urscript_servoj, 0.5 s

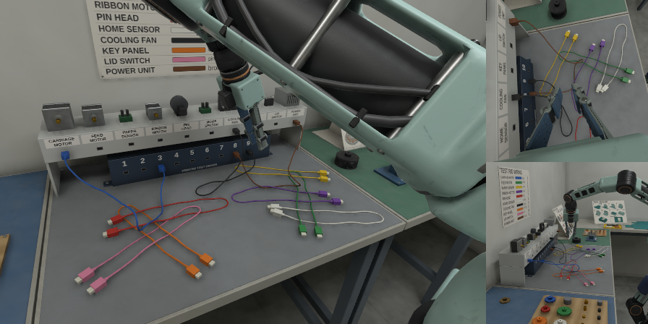R joints -28 64 -68 85 40 59 57, 576 -217 955, -4 -40 -92, -99 10 0, 26. Torso joints 372. Base. Camera 86 258 1263, 66 -58 -49, -63 -77 6
servoj([-0.4826, 1.1092, -1.1912, 1.4750, 0.6903, 1.0266, 0.9965])
rq_move(207)
set_torso([0.372])
set_base([0.000, 0.000, 0.0000])

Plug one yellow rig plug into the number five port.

servoj([-0.1809, 1.2370, -1.2086, 1.3090, 0.7584, 1.1660, 1.2138])
